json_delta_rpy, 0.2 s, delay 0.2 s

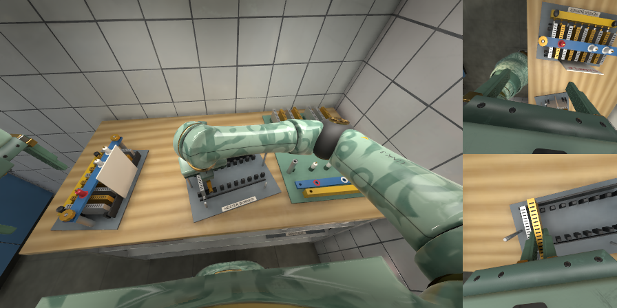R 410 49 99, 30 7 -95, 23 -97 0, 11. L 301 344 248, 1 0 -100, 98 -18 1, 110. Base. Camera 152 -7 516, 61 -6 -79, -10 -100 0

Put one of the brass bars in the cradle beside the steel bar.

{"right": {"position": {"x": 0.3, "y": 0.0, "z": -12.2}, "grip": 0.00}}
